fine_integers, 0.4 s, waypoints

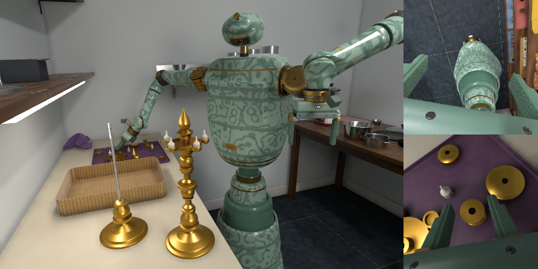R 282 -720 46, 41 -57 -71, -82 -58 0, 45. L 256 364 284, -1 -1 -100, 57 -82 0, 110. Base. Camera 1003 593 523, -71 -64 -28, -66 75 -3
28197,-72016,4556,23279,-12066,9587,4546,25635,36429,28396,29947,9432,-173,11000,0,0,0

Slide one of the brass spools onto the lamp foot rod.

28120,-71985,3860,23283,-12052,9597,4546,25629,36499,28381,29988,9389,-10,11000,20,-13,-5
